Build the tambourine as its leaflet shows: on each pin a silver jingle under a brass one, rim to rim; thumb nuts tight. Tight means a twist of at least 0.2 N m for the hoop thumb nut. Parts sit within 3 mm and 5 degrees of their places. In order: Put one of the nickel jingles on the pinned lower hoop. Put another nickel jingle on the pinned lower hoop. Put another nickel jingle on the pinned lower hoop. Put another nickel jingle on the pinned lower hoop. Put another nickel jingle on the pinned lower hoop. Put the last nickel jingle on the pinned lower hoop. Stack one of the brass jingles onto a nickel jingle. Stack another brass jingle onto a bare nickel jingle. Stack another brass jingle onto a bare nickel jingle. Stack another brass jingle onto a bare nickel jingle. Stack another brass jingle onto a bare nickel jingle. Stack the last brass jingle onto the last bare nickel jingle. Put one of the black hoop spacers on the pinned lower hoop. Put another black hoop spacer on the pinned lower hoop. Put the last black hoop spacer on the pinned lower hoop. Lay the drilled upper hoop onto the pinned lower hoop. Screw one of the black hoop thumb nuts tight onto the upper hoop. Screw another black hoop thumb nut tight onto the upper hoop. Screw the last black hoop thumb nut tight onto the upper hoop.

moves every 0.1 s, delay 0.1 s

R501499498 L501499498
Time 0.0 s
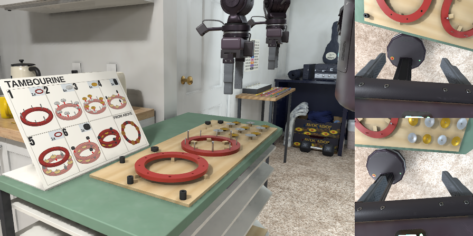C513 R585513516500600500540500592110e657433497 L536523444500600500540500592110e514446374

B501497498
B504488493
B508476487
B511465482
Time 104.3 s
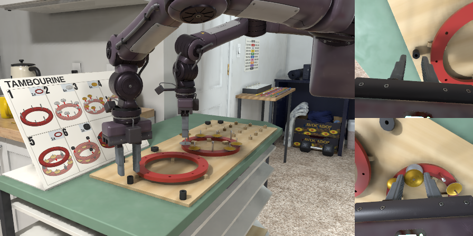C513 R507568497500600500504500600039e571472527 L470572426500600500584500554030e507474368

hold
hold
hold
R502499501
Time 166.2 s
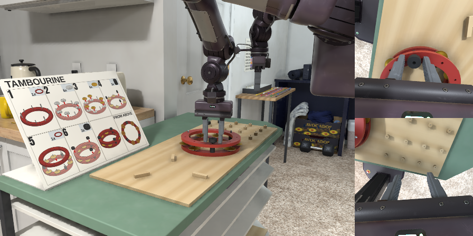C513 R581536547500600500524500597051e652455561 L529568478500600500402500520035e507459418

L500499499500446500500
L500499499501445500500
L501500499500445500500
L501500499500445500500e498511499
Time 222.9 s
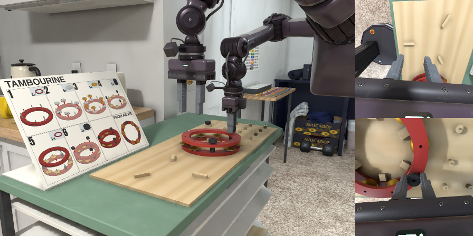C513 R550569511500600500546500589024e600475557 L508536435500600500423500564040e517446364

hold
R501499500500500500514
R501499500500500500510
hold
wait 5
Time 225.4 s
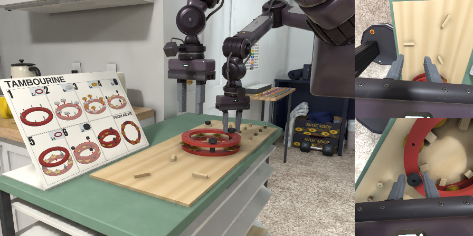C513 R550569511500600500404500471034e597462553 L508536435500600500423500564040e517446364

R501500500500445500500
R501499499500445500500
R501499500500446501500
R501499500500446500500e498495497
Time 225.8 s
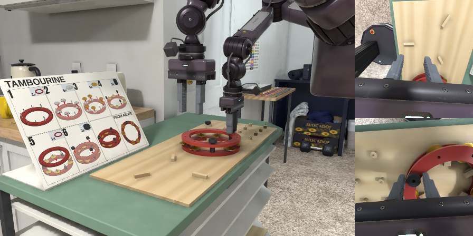C513 R550569510500600500458500409034e596457550 L508536435500600500423500564040e517446364

R502500500500445500500
R501500500499445500500e499499499
R501499500500445500500e500500500
R501499500500446500500e500503501
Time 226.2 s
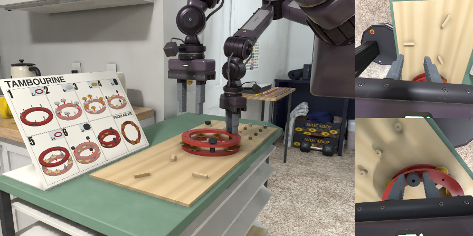C513 R550569510500600500539500408034e595455549 L508536435500600500423500564040e517446364

R501499500500445500500
R501500501500445500500e499498499
R501500500500445500500e500502502
R502500500500446500500e500503502
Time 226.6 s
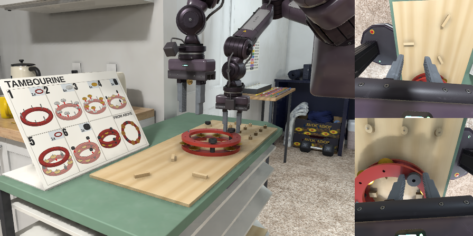C513 R550569511500600500595500468034e595454549 L508536435500600500423500564040e518446364

R501499500500451500500e500502501
R501499500500471500500
R501499500500490500500
hold
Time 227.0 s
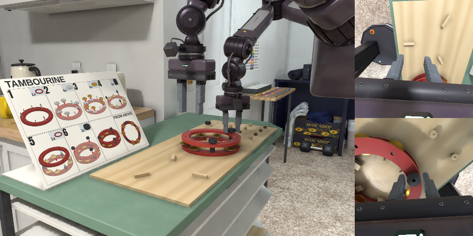C513 R550569510500600500597500524034e595455549 L508536435500600500423500564040e517446364

R501500500500500500482
hold
hold
hold
R502499500
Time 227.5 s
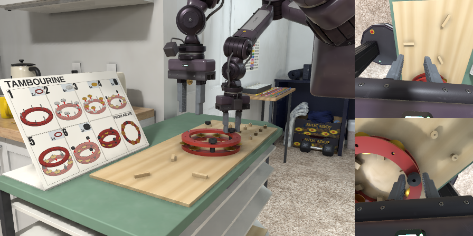C513 R550569510500600500597500525026e595455549 L508536435500600500423500564040e517446364

hold
R501499500500506501500
R501499500500525501500
R501499500500544500500
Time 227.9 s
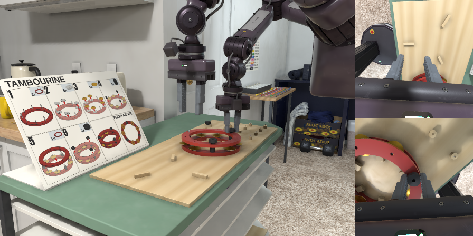C513 R550569510500600500599500516025e595455549 L508536435500600500423500564040e517446364

R501499500500552500500
R501499500500553500500
R502500500500552500500
R502499500500553500500e503511506
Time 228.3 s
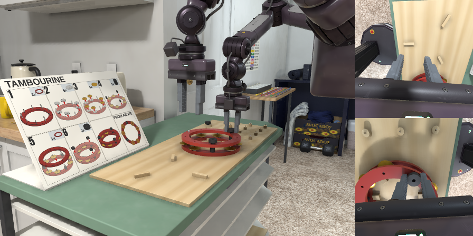C513 R550569510500600500581500442025e597461552 L508536435500600500423500564040e518446364

R502499500500553500500
R502499500500553500500
R502499500500553500500e502510503
R501499500500553500500
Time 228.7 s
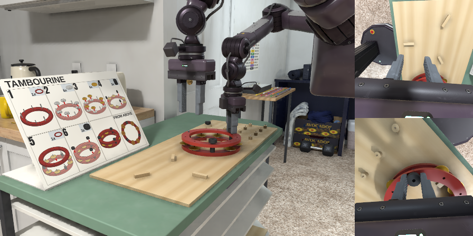C513 R550569510500600500514500401025e598466555 L508536435500600500423500564040e517446364

R501499500500553500500
R501499500500553500500
R501499500500553500500e501509502
R501499500500553500500
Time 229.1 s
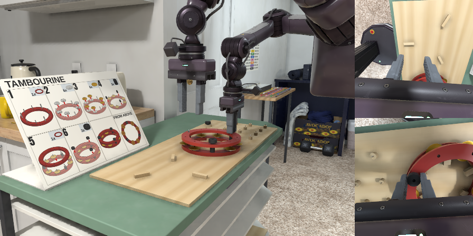C513 R550569510500600500438500422025e600471556 L508536435500600500423500564040e517446364

R501499500501553500500e499504500
R501500500500548500500e498496498
R501499500500528500500
hold
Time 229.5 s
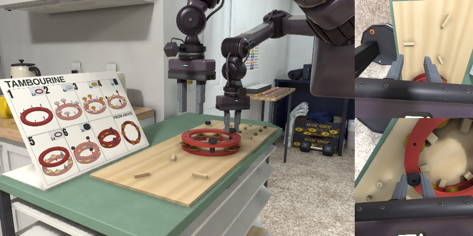C513 R550569511500600500402500483025e600472557 L508536435500600500423500564040e517446364

hold
hold
R501499500500523500500
R501499500500547500500e500505500
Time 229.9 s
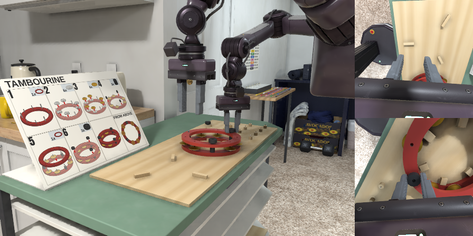C513 R550569511500600500401500490025e600472557 L508536435500600500423500564040e517446364

R501499500500555500500e498498498
R501499500500555500500
R501499500500555500500e499503500
R501500501500552500500e498497499
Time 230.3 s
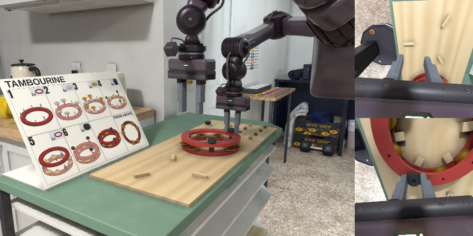C513 R550569510500600500424500565025e600473557 L508536435500600500423500564040e518447364

R500499501500533500500
hold
hold
hold
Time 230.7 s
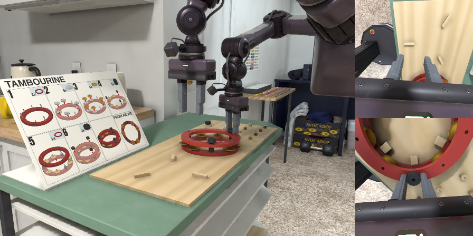C513 R550569510501600500455500589026e600472557 L508536435500600500423500563040e517446364

R501500500500500500500
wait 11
R501500500500500500514
hold
hold
hold
hold
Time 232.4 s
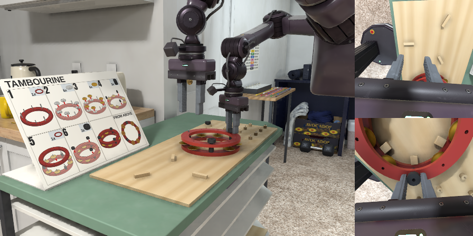C513 R550569510501600500455500589031e600472557 L508536435500600500423500564040e517446364

hold
R502498500
R501492501500500501500e500490498
R499485503e501482498
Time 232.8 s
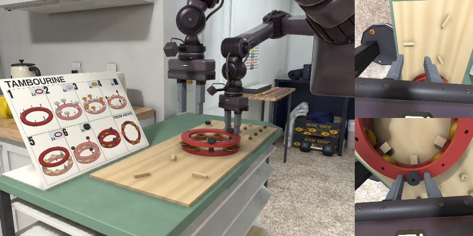C513 R550569510501600500455500589040e600472557 L508536435500600500423500564040e517446364

R497482517500501500500e508483502
R494484533500502500500
R493491545500503500500
R493497550500504500500
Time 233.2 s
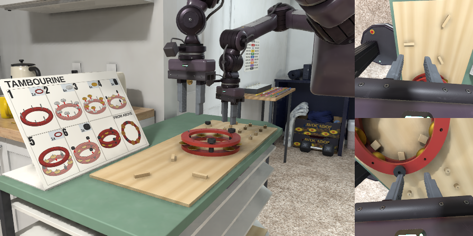C513 R548562520500600500457500590040e604466558 L508536435500600500423500564040e517446364

R492499551500504500500
R491499550500503500500
R491499549501503500500e503499501
R492499550501503500500e501498500
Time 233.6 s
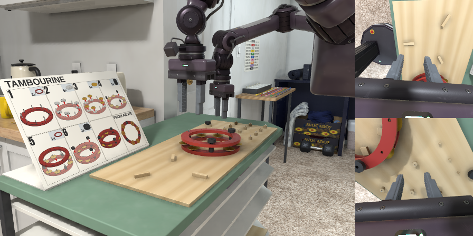C513 R544562543500600499462501592040e610466561 L508536435500600500423500564040e517446364

R491499550500503501500e497500499
R491500550500503501500
R491500550501503500500
R492501548501503500500
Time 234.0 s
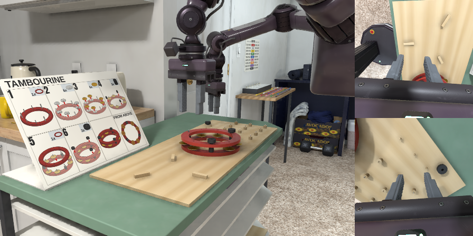C513 R540562565500600499466501594040e610466561 L508536435500600500423500564040e517446364

R493509539501503500500
R495518528
R498521514
R501518504500501501500
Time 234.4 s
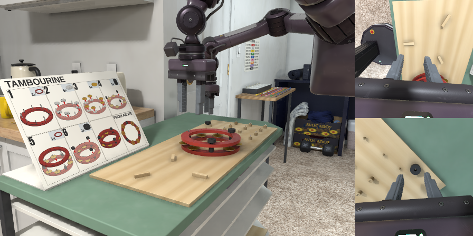C513 R537567581501600500469500595040e604470558 L508536435500600500423500564040e517446364

R502511500
hold
hold
hold
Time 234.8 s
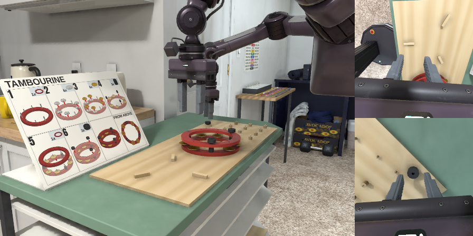C513 R537571582500600500470500595040e603473558 L508536435500600500423500564040e517446364

hold
hold
R501499498
hold
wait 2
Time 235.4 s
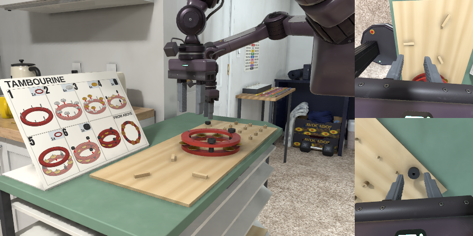C513 R537571581500600500470500595040e603473558 L508536435500600500423500564040e517446364

R501506499500498500500
R501513499500496500500
R502516499500496500500
R501514500501497500477
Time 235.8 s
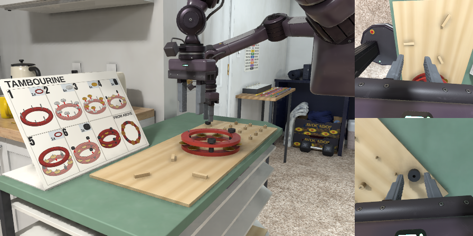C513 R537575581500600500467500594040e602474558 L508536435500600500423500564040e517446364

R501508499501498500500
hold
hold
hold
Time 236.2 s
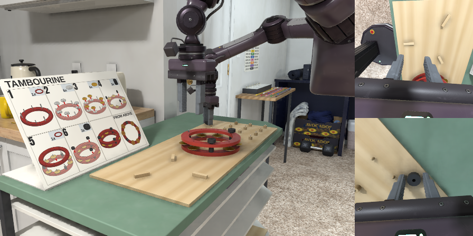C513 R537578581500600500464500593027e601476558 L508536435500600500423500564040e517446364

hold
R501498499
R501492499
R501482499
R501468498
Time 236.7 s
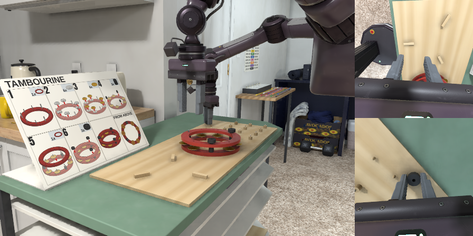C513 R537577581500600500464500593025e601476558 L508536435500600500423500564040e517446364

R500460496500497500500
R498468488500481500500
R495483480500464500500
R492493475500456499500e488487491
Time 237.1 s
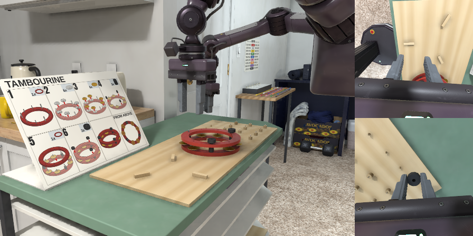C513 R536563579499600500453499588025e604468559 L508536435500600500423500564040e517446364

R490498472500453499500e487492491
R491499471500451500500e489496493
R492500471499451500500e489498493
R491499471500451500500e489500493
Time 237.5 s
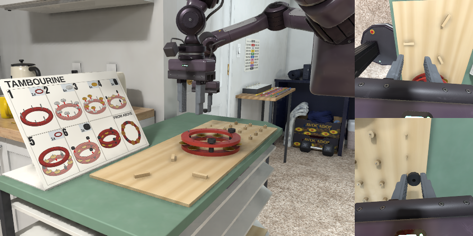C513 R532562567500600500407500536025e601464556 L508536435500600500423500564040e517446364

R491499471500452501500e487497491
R491499471500452500500e488497491
R491499472500451500500e486499490
R492500471500451500500
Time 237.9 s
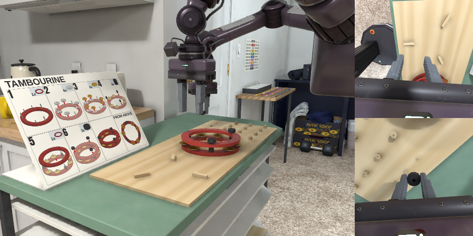C513 R527561555500600500407500463025e596462553 L508536435500600500423500564040e517446364

R491499471500451500500e486497488
R492499472500451500500e485500488
R492499472499452500500e485496486
R491499472499452501500e485497486
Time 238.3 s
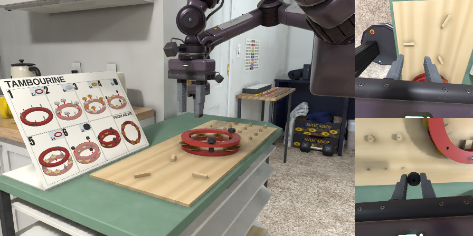C513 R522562542500600501458501409025e591461548 L508536435500600500423500564040e517446364

R491499471500451501500e485498485
R491500471500451500500e484497482
R491499472500451500500e484498482
R492499472500451500500e485500483
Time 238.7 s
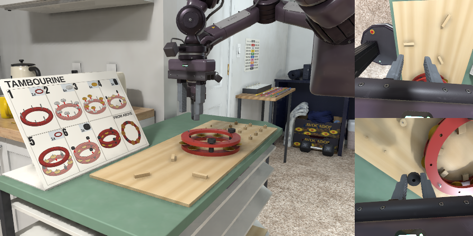C513 R518562529500600500531500405025e585458542 L508536435500600500423500564040e517446364

R492500472500451500500
R493501476500453500500e487501483
R494501480500457501500e489502486
R496505485499472500500
